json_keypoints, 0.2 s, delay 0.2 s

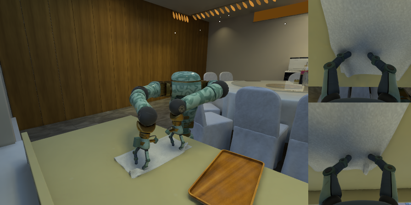R 595 -233 811, 18 -16 -97, 68 73 0, 28, tips 0 -19 96, 0 19 97. L 463 -92 810, 0 0 -100, -74 -67 0, 27, tips 0 19 96, 0 -19 96. Camera 1083 -163 1152, -97 -4 -24, -3 100 -1
{"right": {"points": [573.5, -213.3, 927.2, 578.4, -250.5, 810.7, 611.1, -215.5, 810.8], "thumb": [0.0, -19.5, 96.3], "index": [0.0, 19.4, 96.6]}, "left": {"points": [462.9, -92.1, 930.4, 445.4, -108.1, 810.4, 480.5, -76.2, 810.4], "thumb": [0.0, 19.0, 96.2], "index": [0.0, -19.3, 96.4]}}

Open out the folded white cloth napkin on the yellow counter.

{"right": {"points": [575.4, -214.3, 927.2, 580.3, -251.6, 810.7, 613.2, -216.4, 810.8], "thumb": [0.0, -20.3, 96.5], "index": [0.0, 19.5, 96.7]}, "left": {"points": [452.6, -88.0, 928.6, 434.4, -104.9, 808.6, 470.5, -70.9, 808.6], "thumb": [0.0, 20.5, 97.1], "index": [0.0, -20.0, 97.3]}}
